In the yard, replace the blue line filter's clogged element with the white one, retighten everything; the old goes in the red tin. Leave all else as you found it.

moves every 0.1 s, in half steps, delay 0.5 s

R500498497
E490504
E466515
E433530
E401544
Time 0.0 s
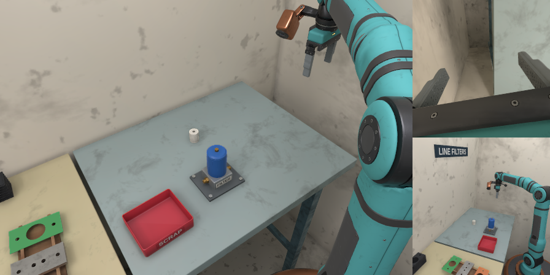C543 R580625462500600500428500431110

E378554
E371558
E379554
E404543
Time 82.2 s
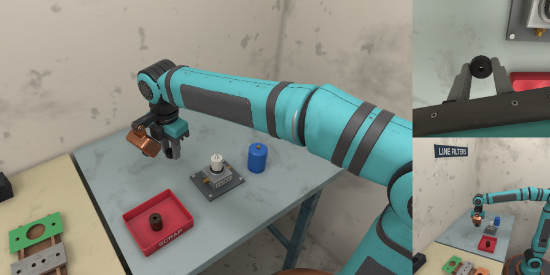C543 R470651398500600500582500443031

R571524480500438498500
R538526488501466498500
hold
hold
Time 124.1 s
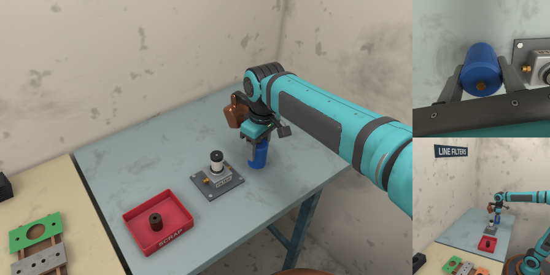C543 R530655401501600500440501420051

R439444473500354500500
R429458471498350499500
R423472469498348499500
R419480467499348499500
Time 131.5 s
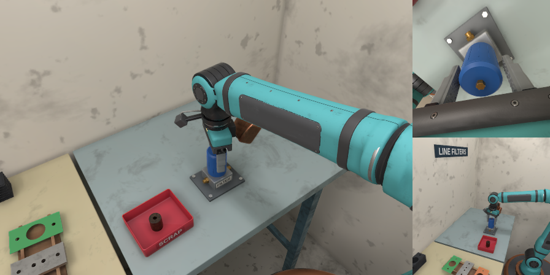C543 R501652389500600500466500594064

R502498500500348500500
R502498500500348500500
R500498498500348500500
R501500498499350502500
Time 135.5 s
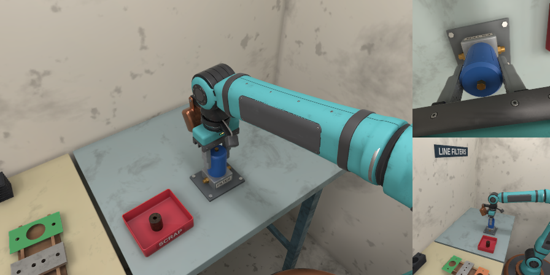C543 R501652389500600500414500448051

R502500499500652500500
R502500499500652500500
R502500501500652500500
R502500501500652500500
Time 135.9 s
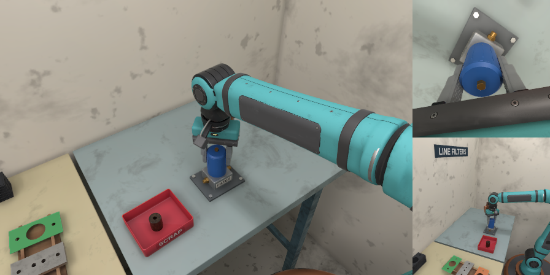C543 R501652389500600500404500529051

R502500500500652500500
R502500500500646500500
R502500500502606500500
R502500499502562499500
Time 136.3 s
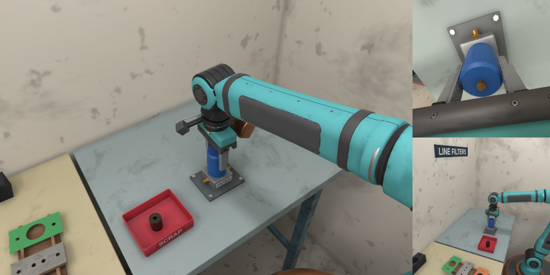C543 R501652389500600500457500590051

hold
hold
hold
hold
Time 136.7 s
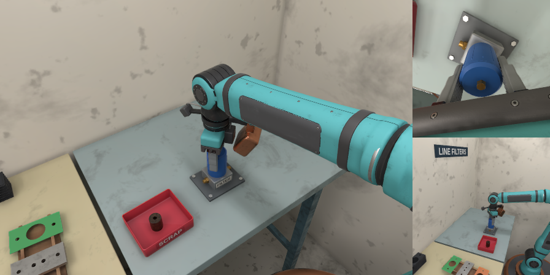C543 R501652389500600500538500593051

R503498500500496500513
R503498500500486500500
R502498499502450499500
R500498500502410499500
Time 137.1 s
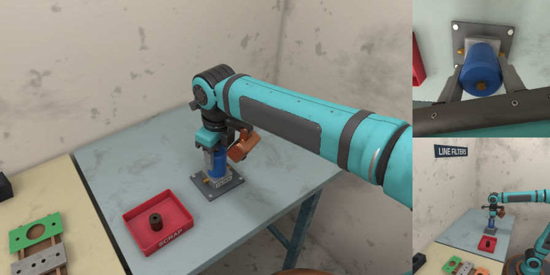C543 R501652389500600500561500579051

R500498500500378500500
R500500500500364500500
R501500498500358500500
R500500498500356500500
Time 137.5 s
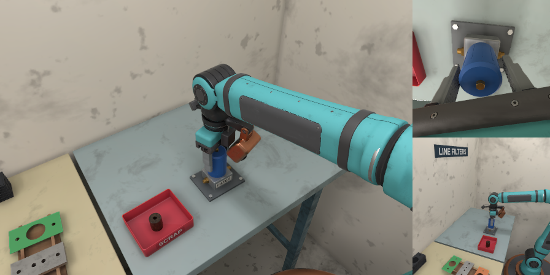C543 R501652389500600500559500581064

R500498498500356500500
R500498500500362500500
R501498498502396501500
R501500498502440501460
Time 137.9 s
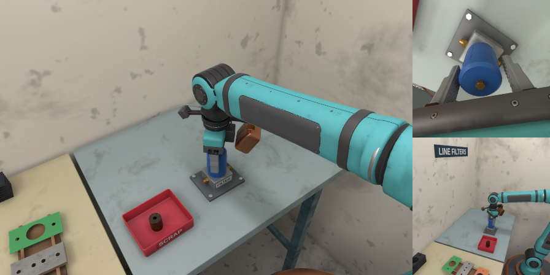C543 R501652390500600500508500600064

R502500499500500500460
R502500499500548500460
R502500499500580500490
R502500499500594500490
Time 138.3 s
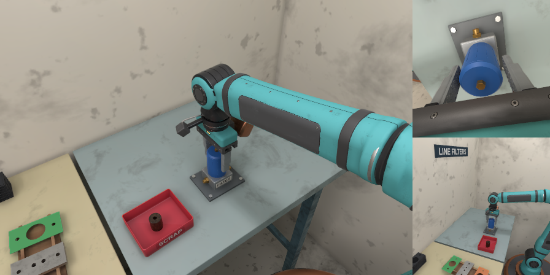C543 R501652389500600500435500576064

R501500499500600500490
R501500498500596500500
R502500501500578500500
R502500501500556500500
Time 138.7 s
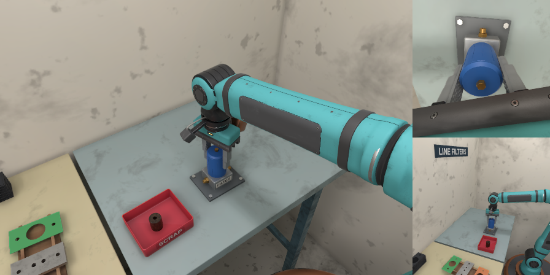C543 R501652389500600500428500569051

hold
hold
hold
hold
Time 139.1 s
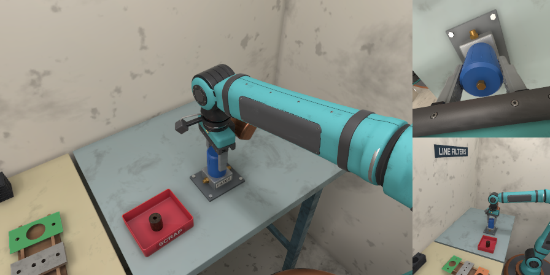C543 R501652389500600500466500594052

hold
hold
R500500500500508500528
hold
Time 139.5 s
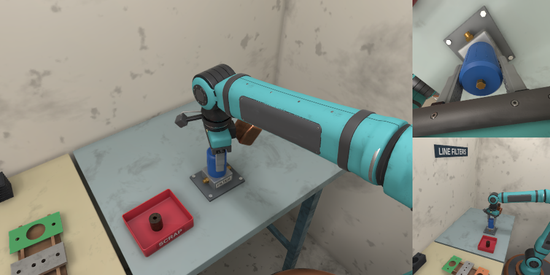C543 R501652389500600500480500598052

hold
R500498498
R500486498500502500503
R500464498
R500436498500500500507
R500410500
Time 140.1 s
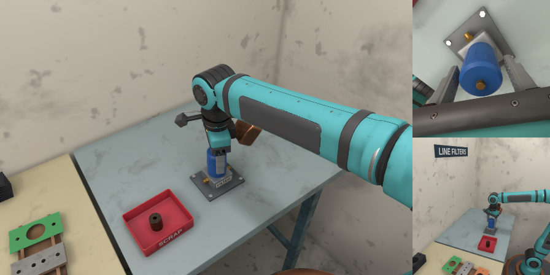C543 R501652390500600500482500598079

R502398498500500500507
R502392498
R502402498500500500503
R500418498
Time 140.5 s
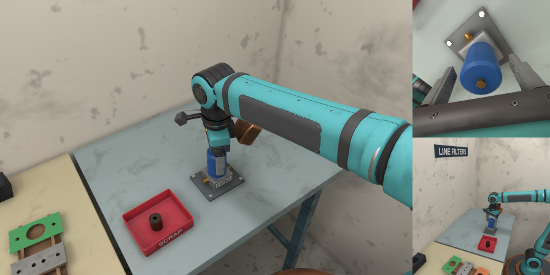C543 R501649389500600500483500599090

R500444500
R500468500
hold
hold
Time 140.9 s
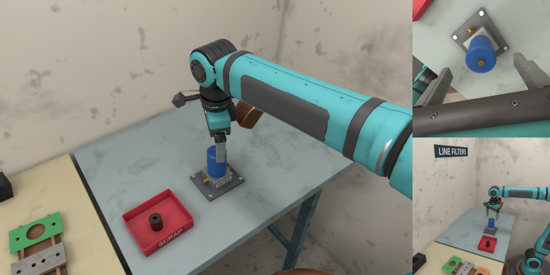C543 R501636389500600500484500599097

hold
hold
hold
hold
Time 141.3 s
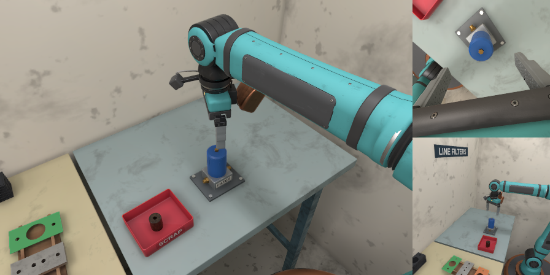C543 R501625389501600500484500599100

hold
hold
hold
hold
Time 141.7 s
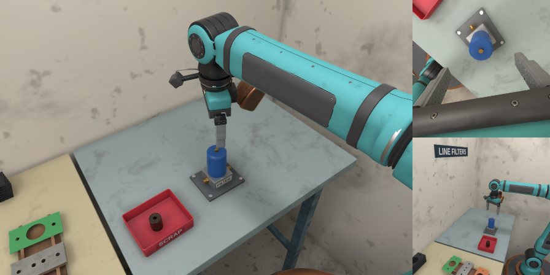C543 R501625389500600500483500599100

hold
hold
hold
hold
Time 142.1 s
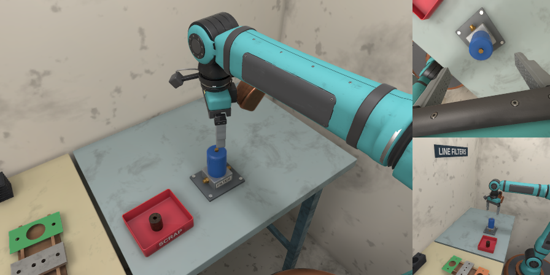C543 R501625389500600500483500599100

done
